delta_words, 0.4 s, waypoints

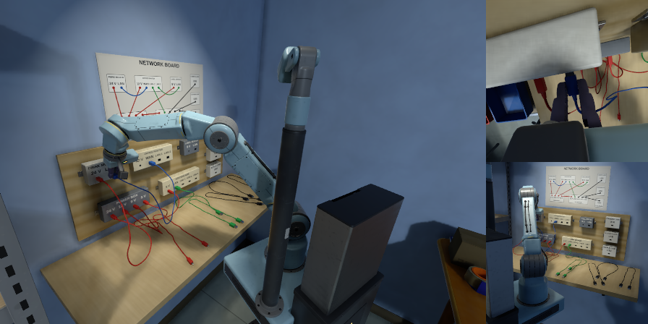R -451 353 727, -36 90 24, 57 1 82, 15. Base. Camera 1496, 2 36 93, 100 -6 0

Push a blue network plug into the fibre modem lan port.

R left 8 away 6 ccw 1 close 15 B500500500
